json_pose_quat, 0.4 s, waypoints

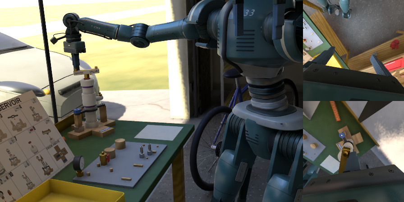R 434 -665 283, 1 0 -100, 19 -98 0, 0. L 301 292 481, 0 0 -100, 0 100 0, 110. Base. Camera 932 961 579, -45 -85 -26, -88 48 -6
{"right": {"position": [0.434, -0.665, 0.283], "rotation": [0.001, -0.995, -0.096, -0.003], "gripper": 0.000}, "left": {"position": [0.301, 0.292, 0.481], "rotation": [0.000, -0.001, 1.000, 0.000], "gripper": 0.110}, "base": [0.000, 0.000, 0.000]}

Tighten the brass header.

{"right": {"position": [0.443, -0.648, 0.284], "rotation": [-0.003, -0.995, -0.100, -0.003]}, "left": {"position": [0.300, 0.292, 0.482]}}
